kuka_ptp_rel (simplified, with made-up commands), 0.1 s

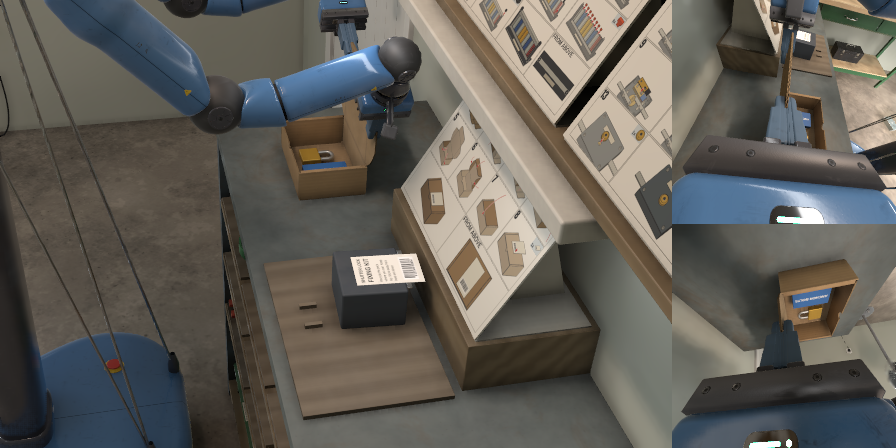R joints -2 35 71 29 -105 -81, 626 -95 163, -3 47 -88, -100 -1 3, 2. L joints 9 35 63 66 -103 94, 629 106 227, -1 -91 -42, -100 1 0, 2. Torso joints 770. Base. Camera 159 -1669 1124, 20 79 -59, 97 -22 3

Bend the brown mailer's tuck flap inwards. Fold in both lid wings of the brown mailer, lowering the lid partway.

R: PTP_REL {A1 -0.03, A2 -0.05, A3 0.15, A4 -0.01, A5 -0.06, A6 0.07}
R: GRIP(0.0)
L: PTP_REL {A1 0.18, A2 -1.53, A3 2.46, A4 0.22, A5 0.99, A6 -2.45}
L: GRIP(0.5)
